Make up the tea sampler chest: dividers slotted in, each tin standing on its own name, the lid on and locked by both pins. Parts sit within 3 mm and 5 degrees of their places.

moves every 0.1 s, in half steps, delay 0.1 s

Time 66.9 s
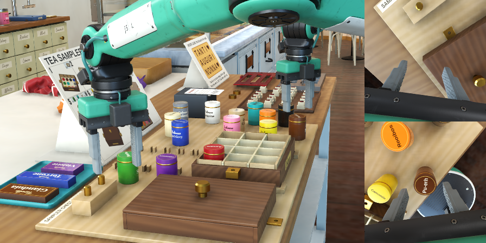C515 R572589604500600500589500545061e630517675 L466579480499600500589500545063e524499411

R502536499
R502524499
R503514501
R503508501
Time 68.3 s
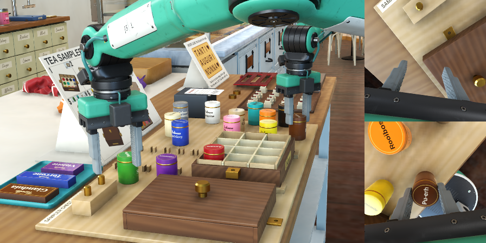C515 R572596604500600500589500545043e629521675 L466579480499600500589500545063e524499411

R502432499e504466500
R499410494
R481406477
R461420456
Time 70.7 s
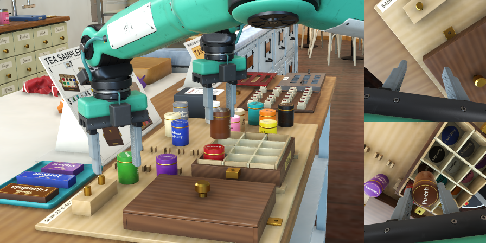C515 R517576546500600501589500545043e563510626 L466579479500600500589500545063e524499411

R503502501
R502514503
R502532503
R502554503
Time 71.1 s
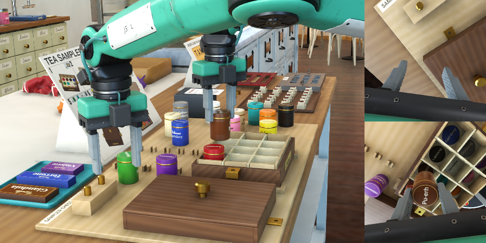C515 R517578546500600501589500545043e563511626 L466579479500600500589500545063e524499411

R502568503
R501560502
R503542501
R503522501
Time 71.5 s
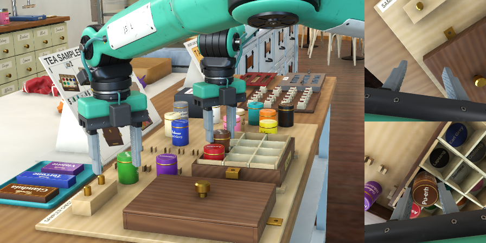C515 R517590546500600501589500545043e562518626 L465580479500600500589500545063e524499411

R504512502
hold
R501500502500500500512
hold
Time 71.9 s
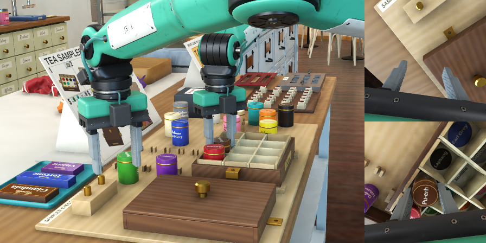C515 R517594546499600500589500545043e562520626 L466579479499600500589500545063e524499411

hold
hold
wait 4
R504498502
hold
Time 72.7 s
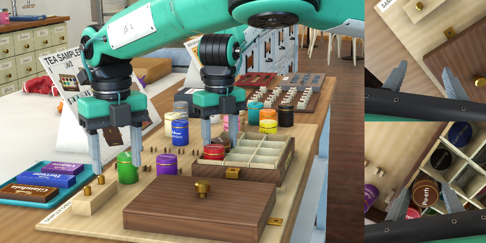C515 R517594546500600501589500546055e562520626 L466579479500600500589500545063e524499411

hold
hold
R501482502e499486498
R503464505
R515446521
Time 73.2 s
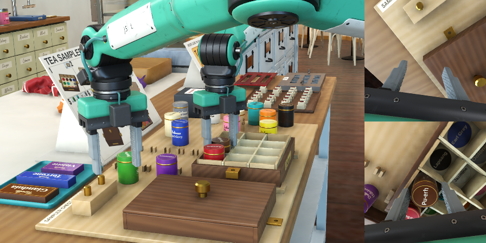C515 R517593547500600501589500546055e562519626 L466580479500600500589500545063e524499411

R530444545500502500500
R545458571500506500500
R555484588499508498500
R560498597499508498500
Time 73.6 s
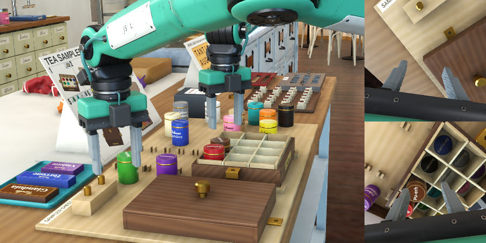C515 R522583555499600501590500544055e568513635 L466580479500600501589500545063e524498411

R562498598500508500503
R563498600500510500500e584496577
R562500598500510500500e587498571
R560500599502508499500e591500566
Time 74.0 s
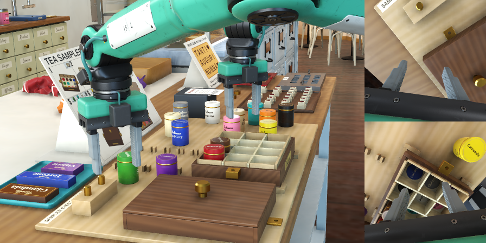C515 R534583575499600500592501538058e584512652 L466580480500600500589500545063e524499411

R559498598502508499500e595502561
R560498597499508498500e605504559
R562498598499508498503e607508551
R562500598500510500500e609506543
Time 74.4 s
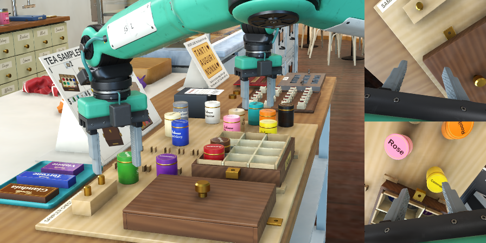C515 R546583596500600500595500532058e606512666 L466579480500600500589500545063e524499411

R560500597502510499500
R560498597502508499500
R560498597500508500500
R558500593500508500500
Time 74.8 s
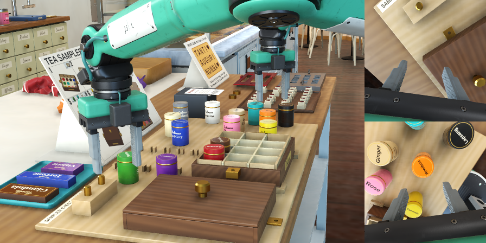C515 R558583616500600500596500526061e630514675 L466579480500600500589500545063e524499411

R557504587502508499500
R540508564
R525510541
R513508520
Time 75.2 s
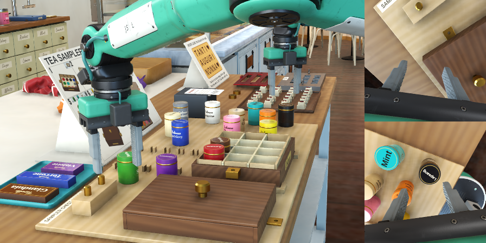C515 R568583632500600500598500522061e651518677 L466579480499600500589500545063e524499411

R507506507
R504504502500502500500
hold
R502498499
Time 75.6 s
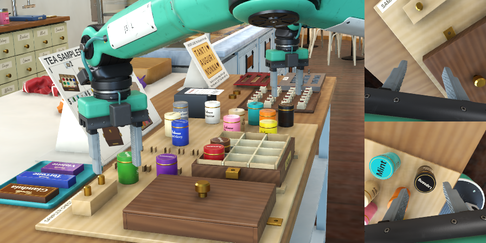C515 R570585636500600500598500522061e654518677 L466579480500600500589500545063e524499411

hold
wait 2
R501498497
hold
R501498497
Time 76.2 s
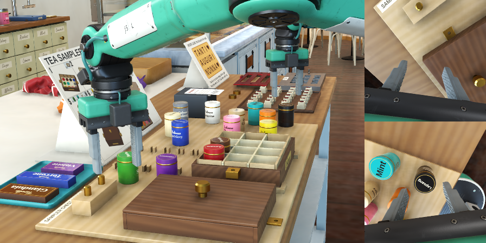C515 R570585636500600500598500521061e654518677 L466579480499600500589500545063e524499411

hold
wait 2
R502510499
R502522499
R502538499
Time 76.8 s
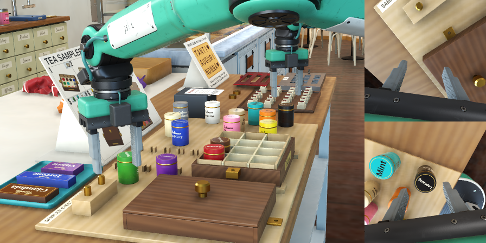C515 R570586636500600500598500521061e654519677 L466579480499600500589500545063e524499411

R502544499e487500499
R502536499e489502502
R502522499e493500500
R502514499e494506501
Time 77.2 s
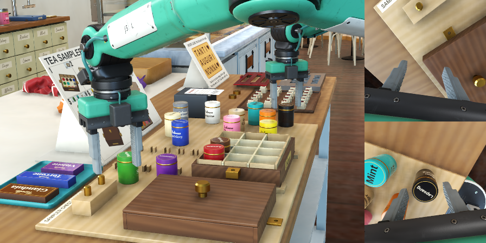C515 R570594636500600500598500521061e652519677 L466579480500600500589500545063e524499411

R500506500e496502500
R502502499
hold
hold
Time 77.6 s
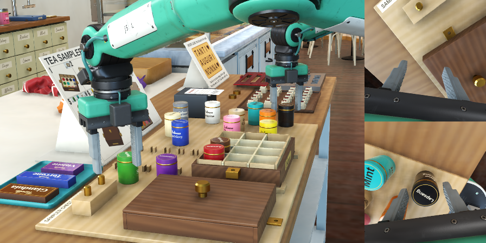C515 R570596636500600500598500521061e652520677 L466579480499600500589500545063e524499411

R502498499500498500474
hold
R502498499500500500500
hold
hold
